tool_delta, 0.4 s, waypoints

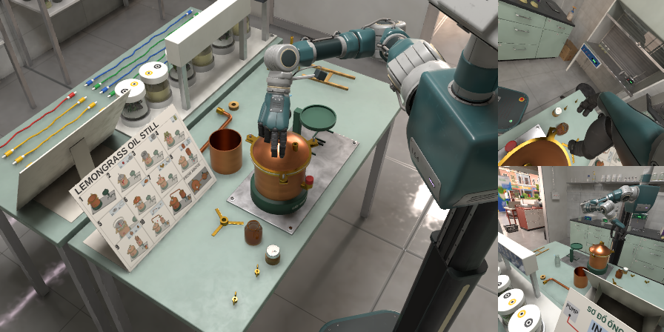R 72 925 953, 1 100 -1, -17 -1 -99, 54, tips 15 12 124, 24 82 126, 6 82 125, -10 40 66, -21 39 59. Base. Camera 1250, -1 73 69, 100 1 0

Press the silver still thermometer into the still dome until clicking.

R503587540500499534501t500500500i500500500m500501500r500500500l500500500 B500500500
